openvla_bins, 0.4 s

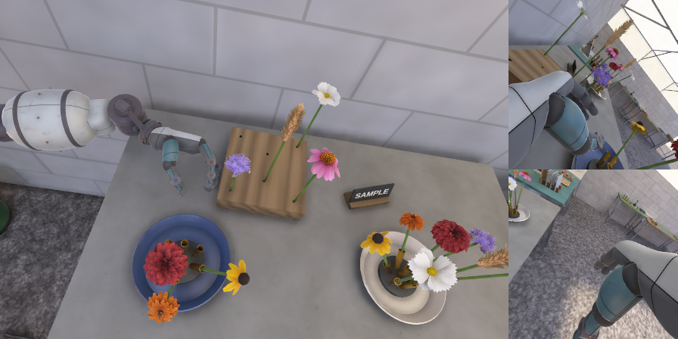R -188 377 90, -14 51 85, 94 34 -5, 119, tips 21 -14 152, 30 130 154, 6 130 155. L -135 34 658, 30 91 -30, -94 21 -28, 37, tips 21 -28 153, 30 -85 154, 5 -85 155. Base. Camera 1567, 14 -51 -85

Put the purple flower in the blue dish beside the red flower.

128 128 128 128 128 128 255 128 128 128 128 128 128 128 128 128 170 82 158 117 126 132 77 128 127 128 128 128 128 128 128 128 128 128 128
